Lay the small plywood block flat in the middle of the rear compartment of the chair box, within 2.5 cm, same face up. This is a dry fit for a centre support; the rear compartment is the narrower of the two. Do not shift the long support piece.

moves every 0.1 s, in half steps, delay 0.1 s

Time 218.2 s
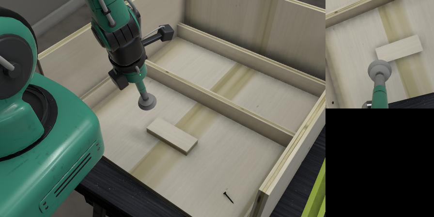C546 R489649395515595528560514421040e462512347

R520518489502508498500e508516502
R518518487502508496500e512514510
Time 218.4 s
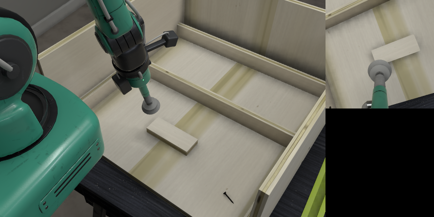C546 R491651394516595528557514419040e463514347

R524524485504510496500e516516513
R531532481504514494500e523520519
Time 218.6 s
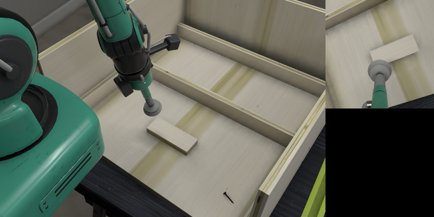C546 R491652394516594529556515418040e464515348

R541548479504518494500e539534531
R543554482504518496500e547540538
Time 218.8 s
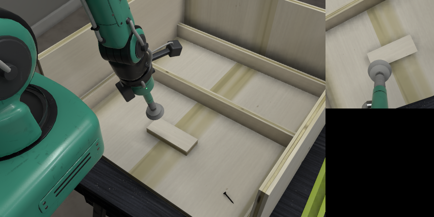C546 R494656392519594529551516416040e468518351

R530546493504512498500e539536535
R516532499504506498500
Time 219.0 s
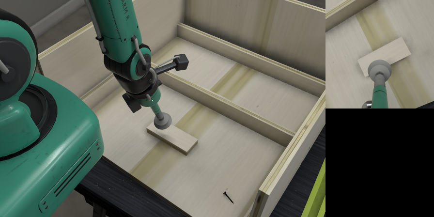C546 R498662390522593529546516413040e473522355

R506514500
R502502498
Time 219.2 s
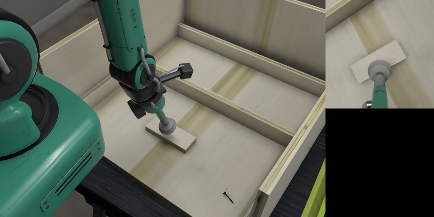C546 R500665391523593530545517412040e474524356

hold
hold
